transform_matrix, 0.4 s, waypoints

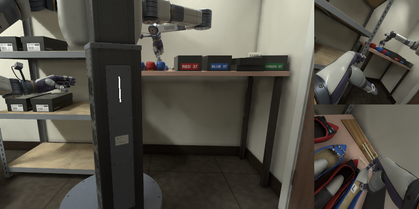R 441 -491 900, -14 -22 -97, 91 -41 -4, 32, tips 15 15 124, 15 79 125, 6 45 63, -10 42 56, -22 41 51. L 237 123 764, -30 -93 -23, -87 36 -34, 96, tips 15 12 123, 21 -106 124, 4 -106 125, -13 -107 122, -28 -104 102. Base. Camera -727 171 854, 85 -47 -21, -49 -87 0
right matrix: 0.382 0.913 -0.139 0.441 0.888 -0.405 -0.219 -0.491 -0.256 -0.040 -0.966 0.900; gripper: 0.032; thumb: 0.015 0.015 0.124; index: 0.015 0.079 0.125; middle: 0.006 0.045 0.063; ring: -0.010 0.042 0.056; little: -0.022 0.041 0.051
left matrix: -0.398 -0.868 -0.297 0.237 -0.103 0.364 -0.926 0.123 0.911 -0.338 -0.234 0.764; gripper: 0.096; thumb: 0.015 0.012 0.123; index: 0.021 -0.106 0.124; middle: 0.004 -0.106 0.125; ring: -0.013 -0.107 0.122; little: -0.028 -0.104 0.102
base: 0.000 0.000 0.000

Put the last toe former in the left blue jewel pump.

right matrix: 0.609 0.765 -0.208 0.387 0.748 -0.642 -0.170 -0.490 -0.264 -0.051 -0.963 0.886; gripper: 0.016; thumb: 0.015 0.027 0.123; index: 0.016 0.067 0.123; ring: -0.011 0.042 0.056; little: -0.021 0.041 0.051
left matrix: -0.398 -0.868 -0.297 0.237 -0.103 0.364 -0.925 0.123 0.911 -0.338 -0.234 0.764
